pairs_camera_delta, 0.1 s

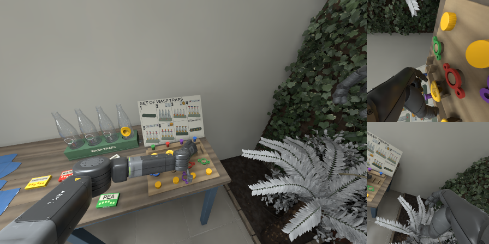R 439 -44 334, 0 81 59, 9 -59 80, 52, tips 15 13 124, 24 80 125, 7 80 125, -10 40 66, -21 39 59. L 11 165 763, -38 12 92, -86 31 -39, 49, tips 15 -3 124, 15 -91 126, 6 -43 74, -10 -40 66, -22 -39 60. Base. Head 0 36. Camera 644, 0 -81 -59

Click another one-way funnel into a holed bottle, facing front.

R: position x=+0 y=+0 z=+0 grip=-1 thumb thumb_x=+0 thumb_y=+0 thumb_z=+0 index index_x=+0 index_y=+0 index_z=+0 middle middle_x=+0 middle_y=+0 middle_z=+0 ring ring_x=+0 ring_y=+0 ring_z=+0 little little_x=+0 little_y=+0 little_z=-1 | L: position x=+1 y=+13 z=+8 rotation rx=-0.1 ry=+0.0 rz=+0.0 grip=-1 thumb thumb_x=+0 thumb_y=+0 thumb_z=+0 index index_x=+0 index_y=+0 index_z=+0 middle middle_x=+0 middle_y=-1 middle_z=+0 ring ring_x=+0 ring_y=+0 ring_z=+0 little little_x=+1 little_y=+0 little_z=+0 | base forward=+0 left=+0 turn_left=+0.0 | head pan=+0.1 tilt=+0.1
